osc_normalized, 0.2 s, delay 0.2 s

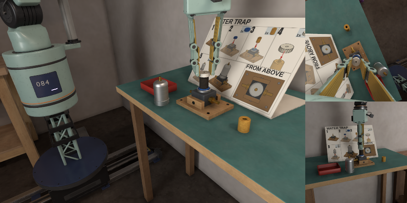R 801 442 141, 0 0 -100, -55 -83 0, 34. Camera 1244 -16 330, -78 45 -43, 53 84 -9

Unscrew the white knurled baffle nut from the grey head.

[0.000, 0.000, 0.000, 0.001, 0.002, 0.467, 1.00]
